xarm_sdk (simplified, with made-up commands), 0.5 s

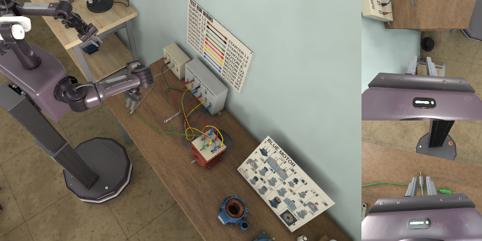R 348 -178 66, -47 0 -88, 0 100 0, 23. L 497 163 287, 33 -23 -92, -87 31 -39, 23. Base. Camera -195 -976 1520, 39 29 -87, 59 -80 0
right.set_servo_cartesian([347.9, -177.7, 66.3, 180.0, -28.0, 179.9])
right.set_gripper_position(181)
left.set_servo_cartesian([496.6, 163.1, 286.5, -157.0, -5.6, -112.3])
left.set_gripper_position(178)
base.move(0.0, 0.0, 0.0)

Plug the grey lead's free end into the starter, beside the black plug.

right.set_servo_cartesian([345.9, -180.5, 36.9, 180.0, -28.0, 179.9])
left.set_servo_cartesian([496.5, 163.1, 286.6, -157.0, -5.5, -112.3])
